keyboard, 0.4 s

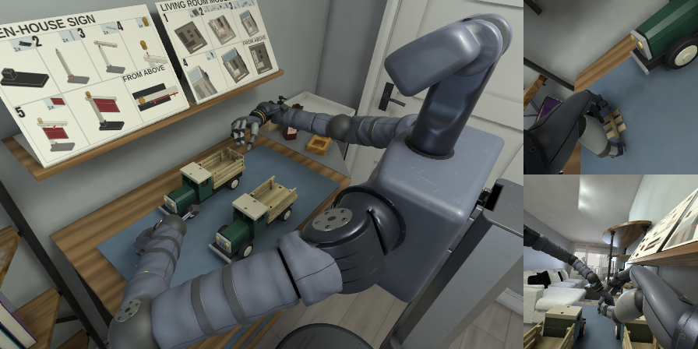R -30 577 862, -8 50 -86, -62 -71 -35, 23, tips 15 27 125, 24 66 126, 6 66 125, -10 40 66, -22 39 59. L -276 791 578, -1 100 0, 84 1 -54, 46, tips 15 -5 124, 15 -89 125, 6 -43 74, -10 -40 66, -21 -39 60. Base. Camera 820, 3 63 78, 100 -5 0

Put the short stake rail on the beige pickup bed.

L> f1 x8 thumb 0 -1 -1 index 0 3 -1 ring 0 0 1
